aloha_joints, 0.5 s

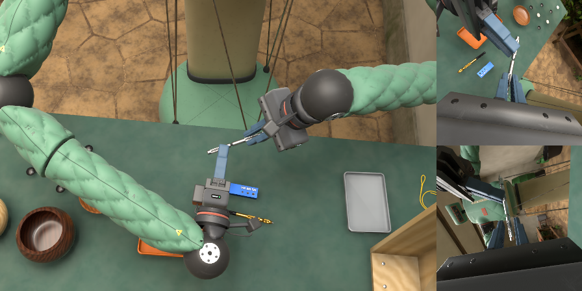R joints 60 29 -83 85 -25 113 -7, 598 -41 978, -98 18 8, -9 -2 -100, 21. L joints 41 39 -52 128 -106 82 6, 568 19 991, -4 -55 -84, -91 -33 26, 8. Torso joints 764. Camera 987 -82 1840, -43 3 -90, 3 100 2
[0.714, 0.683, -0.908, 2.227, -1.858, 1.423, 0.097, 0.07, 1.047, 0.502, -1.453, 1.483, -0.439, 1.974, -0.129, 0.19, 0.764]

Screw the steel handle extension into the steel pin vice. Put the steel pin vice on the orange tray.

[0.714, 0.684, -0.908, 2.228, -1.858, 1.422, 0.096, 0.00, 1.017, 0.611, -1.422, 1.568, -0.419, 1.730, -0.119, 0.19, 0.765]
